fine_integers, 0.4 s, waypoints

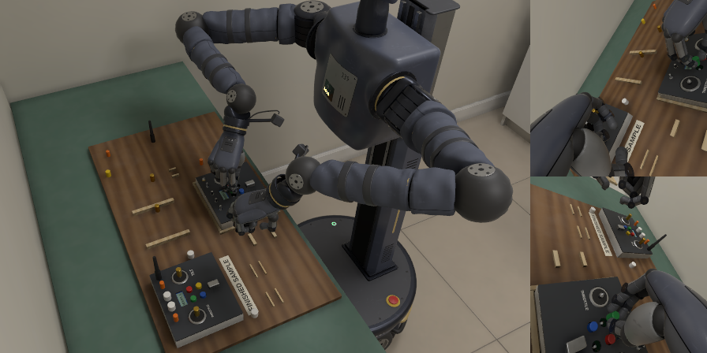R 418 13 76, 4 4 -100, 71 70 5, 4, tips 15 37 124, 24 57 125, 6 55 126, -10 43 56, -22 42 51. L 455 214 138, 0 0 -100, -81 59 0, 15, tips 17 -25 106, 17 -68 108, 6 -44 74, -10 -40 66, -21 -39 60. Base. Camera 764 894 1018, -32 -64 -69, -90 44 1
41835,1282,7567,11974,28827,731,401,1531,3715,12437,2354,5683,12525,583,5549,12552,-1040,4283,5608,-2184,4171,5108,45451,21429,13797,-14226,27967,31,1533,1690,-2544,10634,1710,-6798,10769,630,-4355,7392,-975,-3989,6583,-2117,-3879,5970,0,0,0

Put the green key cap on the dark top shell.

41551,1021,6604,11674,28103,2899,0,1550,4868,12072,2246,5187,12347,624,4972,12285,-968,4218,5645,-2138,4172,5099,45443,21429,13822,-14230,27970,26,1521,1696,-2538,10634,1731,-6714,10763,630,-4382,7371,-980,-3985,6570,-2090,-3874,5977,0,0,9
